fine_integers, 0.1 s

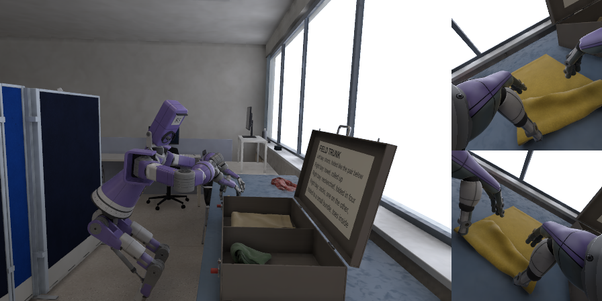R 546 -71 67, 9 18 -98, 99 9 10, 77, tips 15 1 124, 21 92 125, 4 93 125, -12 93 122. L 575 65 71, 4 -18 -98, -99 9 -6, 96, tips 15 9 124, 21 -102 125, 4 -102 125, -13 -102 122. Base. Camera 475 -1727 543, 2 99 -12, 100 -2 3
54617,-7061,6675,-20612,-22796,-2934,7677,1460,76,12444,2089,9247,12533,359,9260,12525,-1218,9304,12183,57505,6539,7148,20479,-22478,2410,9577,1458,865,12409,2119,-10223,12539,371,-10201,12532,-1277,-10247,12195,0,0,0

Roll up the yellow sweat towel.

54609,-7057,5874,-20606,-22793,-2946,7858,1460,-17,12444,2087,9345,12532,360,9406,12525,-1281,9446,12182,58420,6593,6813,20347,-22258,2049,9600,1456,1013,12367,2116,-10349,12496,371,-10456,12532,-1276,-10504,12195,6,9,0
